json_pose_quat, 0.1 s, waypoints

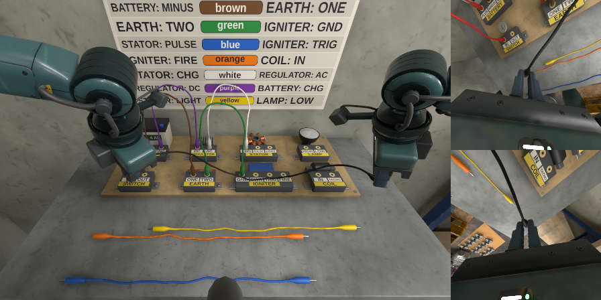R 399 -304 157, 6 -28 -96, 90 -41 18, 10. L 401 182 170, 23 23 -95, -63 -70 -32, 10. Base. Head 0 40. Camera 114 0 468, 76 0 -64, 0 -100 0
{"right": {"position": [0.399, -0.304, 0.157], "rotation": [0.136, 0.837, 0.528, -0.048], "gripper": 0.010}, "left": {"position": [0.401, 0.182, 0.170], "rotation": [0.149, -0.920, 0.356, -0.067], "gripper": 0.010}, "base": [0.000, 0.000, 0.000], "head": [-0.001, 0.701]}

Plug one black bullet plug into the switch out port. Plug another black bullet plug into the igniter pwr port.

{"right": {"position": [0.425, -0.253, 0.173], "rotation": [0.089, 0.871, 0.482, 0.039], "gripper": 0.000}, "left": {"position": [0.426, 0.191, 0.177], "rotation": [0.122, -0.940, 0.288, -0.137], "gripper": 0.000}, "head": [-0.003, 0.696]}
